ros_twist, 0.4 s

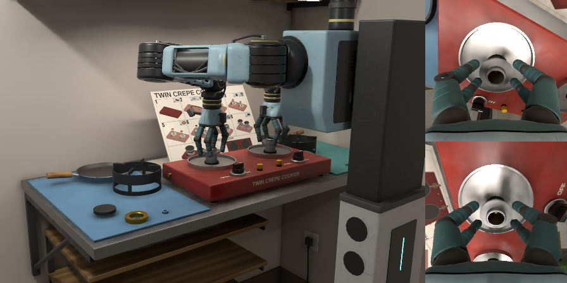R 434 -153 109, 0 0 -100, -100 -2 0, 53, tips 19 -35 130, 19 34 131, -19 35 131, -19 -35 131. L 443 98 108, 0 0 -100, 35 -94 0, 54, tips 19 35 131, 19 -35 131, -19 -34 131, -19 35 131. Base. Camera -664 938 464, 77 -59 -23, -60 -80 1

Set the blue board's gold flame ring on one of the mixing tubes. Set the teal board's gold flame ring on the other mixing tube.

right_twist: {linear: {x: 0.002, y: 0.001, z: 0.026}, angular: {x: 0.00, y: 0.00, z: 0.00}}
right_gripper: {position: 0.058}
right_thumb: {thumb_x: 0.000, thumb_y: 0.002, thumb_z: 0.002}
right_index: {index_x: 0.000, index_y: 0.000, index_z: 0.000}
right_middle: {middle_x: 0.000, middle_y: 0.000, middle_z: 0.000}
right_ring: {ring_x: 0.000, ring_y: 0.003, ring_z: 0.000}
left_twist: {linear: {x: -0.003, y: 0.006, z: 0.043}, angular: {x: 0.00, y: 0.00, z: 0.00}}
left_gripper: {position: 0.057}
left_thumb: {thumb_x: 0.000, thumb_y: -0.002, thumb_z: 0.000}
left_index: {index_x: 0.000, index_y: 0.002, index_z: 0.000}
left_middle: {middle_x: 0.000, middle_y: 0.002, middle_z: 0.000}
left_ring: {ring_x: 0.000, ring_y: -0.002, ring_z: 0.000}
cmd_vel: {linear: {x: 0.000, y: 0.000}, angular: {z: 0.000}}
